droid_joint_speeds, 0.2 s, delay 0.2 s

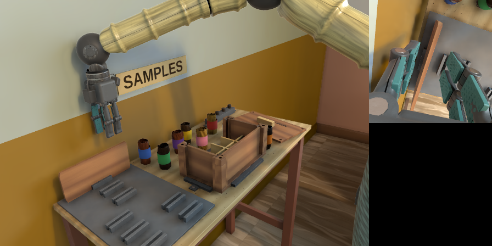R joints 123 -1 50 69 -42 -71 -44, 844 143 166, 0 0 -100, -100 -5 0, 42. Torso joints 504. Camera 125 539 507, 65 -65 -40, -73 -68 -6

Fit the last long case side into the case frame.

[-0.14, -0.19, -0.03, -0.10, -0.04, 0.13, 0.12, 0.73, -0.001]
